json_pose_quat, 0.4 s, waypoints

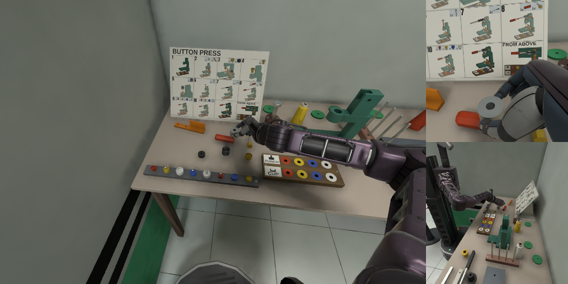R 549 -153 83, 35 62 -70, 87 -50 0, 15, tips 13 21 104, 12 59 105, 5 38 53, -8 35 48, -18 34 43. Base. Camera 129 -14 512, 66 -9 -75, -14 -99 0
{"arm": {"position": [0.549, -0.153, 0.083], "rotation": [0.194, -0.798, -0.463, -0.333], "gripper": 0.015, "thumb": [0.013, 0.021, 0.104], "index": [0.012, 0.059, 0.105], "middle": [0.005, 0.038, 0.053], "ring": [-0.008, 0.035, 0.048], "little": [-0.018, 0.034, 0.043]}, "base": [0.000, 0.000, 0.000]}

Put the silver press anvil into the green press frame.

{"arm": {"position": [0.504, -0.298, 0.080], "rotation": [0.123, -0.877, -0.289, -0.362], "gripper": 0.000, "thumb": [0.014, 0.032, 0.101], "index": [0.014, 0.048, 0.102], "middle": [0.005, 0.037, 0.054], "ring": [-0.008, 0.034, 0.048]}}
